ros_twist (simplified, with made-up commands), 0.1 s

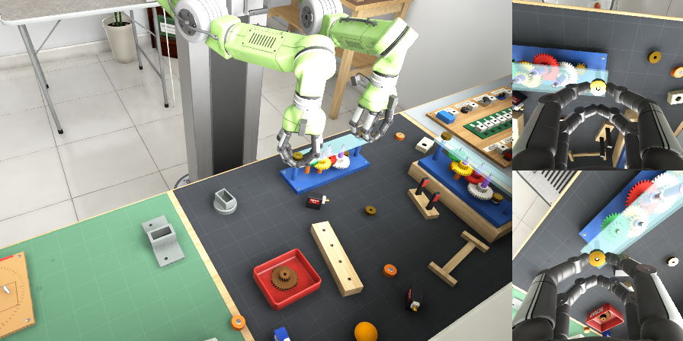R 436 -64 99, 4 -3 -100, 65 76 1, 18, tips 18 -17 146, 18 17 146, -18 4 142, -18 -6 142. L 438 158 100, 5 0 -100, -7 100 0, 19, tips 18 18 146, 18 -17 146, -18 -7 143, -18 6 143. Base. Camera 953 -506 688, -61 39 -69, 49 87 6

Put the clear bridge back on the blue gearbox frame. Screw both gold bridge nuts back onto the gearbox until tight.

right_twist: {linear: {x: -0.034, y: -0.015, z: 0.001}, angular: {x: -0.03, y: 0.02, z: -2.06}}
right_gripper: {position: 0.003}
right_thumb: {thumb_x: -0.001, thumb_y: -0.014, thumb_z: 0.006}
right_index: {index_x: 0.000, index_y: 0.011, index_z: 0.011}
right_middle: {middle_x: 0.000, middle_y: 0.010, middle_z: 0.005}
right_ring: {ring_x: 0.000, ring_y: -0.016, ring_z: 0.010}
left_twist: {linear: {x: -0.011, y: -0.033, z: -0.003}, angular: {x: -0.03, y: -0.03, z: -2.09}}
left_gripper: {position: 0.004}
left_thumb: {thumb_x: -0.001, thumb_y: 0.013, thumb_z: 0.007}
left_index: {index_x: 0.000, index_y: 0.000, index_z: 0.000}
left_middle: {middle_x: 0.000, middle_y: 0.000, middle_z: 0.000}
left_ring: {ring_x: 0.000, ring_y: 0.016, ring_z: 0.008}
cmd_vel: {linear: {x: 0.000, y: 0.000}, angular: {z: 0.00}}
